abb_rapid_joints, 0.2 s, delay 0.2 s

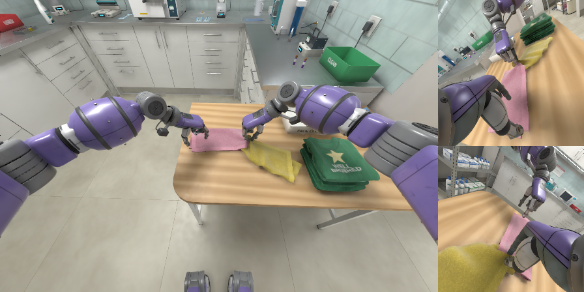R joints 92 35 -76 65 107 -67 -71, 562 -128 851, 0 0 -100, -1 100 0, 0, tips 15 37 123, 16 55 124, 7 45 63, -10 43 56. L joints 85 41 -71 90 81 -52 -22, 544 88 865, 1 -2 -100, -46 89 -3, 41, tips 15 -9 125, 15 -86 126, 6 -44 74, -10 -40 65. Torso joints 433. Base. Head 0 52. Camera 161 0 1309, 62 0 -78, 0 -100 0
T_ROB_R: MoveAbsJ [91.9,34.8,-75.9,65.3,107.4,-66.5,-70.9], vmax, fine, tool0;
T_ROB_R: g_MoveTo 0.0;
T_ROB_R: Set_thumb [15.4,37.0,123.3];
T_ROB_R: Set_index [16.3,54.9,124.2];
T_ROB_R: Set_middle [6.7,45.4,62.5];
T_ROB_R: Set_ring [-10.3,42.8,55.7];
T_ROB_L: MoveAbsJ [85.2,41.3,-70.9,90.2,81.4,-51.7,-22.3], vmax, fine, tool0;
T_ROB_L: g_MoveTo 40.7;
T_ROB_L: Set_thumb [15.4,-9.0,124.7];
T_ROB_L: Set_index [15.0,-85.8,125.8];
T_ROB_L: Set_middle [6.2,-43.7,73.6];
T_ROB_L: Set_ring [-9.9,-40.4,65.5];
Set_torso [433.4];
Set_base [0.0,0.0,0.0];
Set_head [-0.1,51.7];

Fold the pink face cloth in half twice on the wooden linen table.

T_ROB_R: Set_thumb [16.4,45.7,120.4];
T_ROB_R: Set_index [18.3,47.3,121.3];
T_ROB_R: Set_middle [6.6,44.6,63.1];
T_ROB_R: Set_ring [-10.2,42.6,55.9];
T_ROB_L: MoveAbsJ [85.0,37.9,-69.9,82.8,91.6,-57.7,-43.4], vmax, fine, tool0;
T_ROB_L: g_MoveTo 23.0;
T_ROB_L: Set_thumb [15.2,-20.8,124.7];
T_ROB_L: Set_index [15.0,-73.1,125.5];
T_ROB_L: Set_middle [6.1,-43.0,74.1];
T_ROB_L: Set_ring [-9.8,-40.3,66.1];
